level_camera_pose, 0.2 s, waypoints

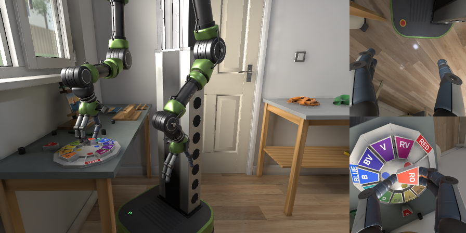R -332 275 696, -4 97 -23, -25 -23 -94, 42, tips 0 -30 145, 12 29 147, -12 29 147. L 17 423 704, 0 100 0, 74 0 68, 126, tips 0 75 145, 12 -74 147, -12 -74 147. Base. Camera 1089, 0 26 96, 100 1 0
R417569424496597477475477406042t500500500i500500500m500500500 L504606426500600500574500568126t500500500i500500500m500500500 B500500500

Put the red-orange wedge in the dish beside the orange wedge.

R413570411496598479497479402027t500508498i500493499m500493499
